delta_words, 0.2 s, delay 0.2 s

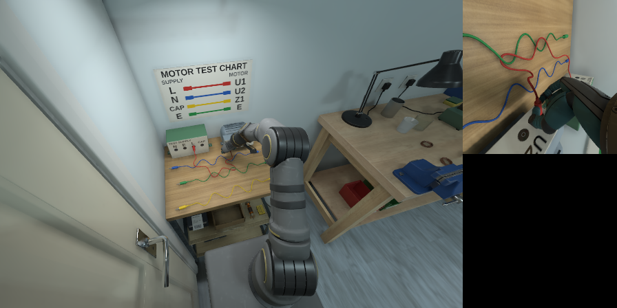R -11 635 613, 5 76 65, -91 31 -28, 3, tips 15 27 90, 15 48 91, 6 37 53. Base. Head -14 48. Camera 693, 0 74 67, 100 0 0

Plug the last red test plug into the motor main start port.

R left 2 down 1 away 8 close 3t499500500i500500500m500500500
